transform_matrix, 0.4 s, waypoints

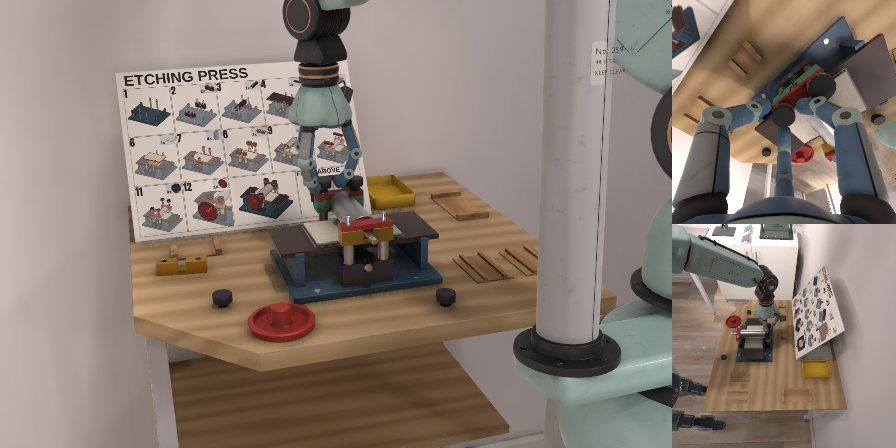R 500 262 127, 0 -1 -100, -96 -30 0, 35, tips 0 -26 146, 21 12 147, -22 13 146. Base. Camera -558 561 482, 89 -27 -36, -30 -95 -2
matrix: 0.295 -0.955 -0.001 0.500 -0.955 -0.295 -0.006 0.262 0.006 0.003 -1.000 0.127; gripper: 0.035; thumb: 0.000 -0.026 0.146; index: 0.021 0.012 0.147; middle: -0.022 0.013 0.146
base: 0.000 0.000 0.000

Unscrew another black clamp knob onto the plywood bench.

matrix: -0.249 -0.968 -0.004 0.500 -0.968 0.249 -0.005 0.262 0.006 0.002 -1.000 0.131; gripper: 0.038; thumb: 0.000 -0.027 0.146; index: 0.024 0.014 0.146; middle: -0.023 0.013 0.146
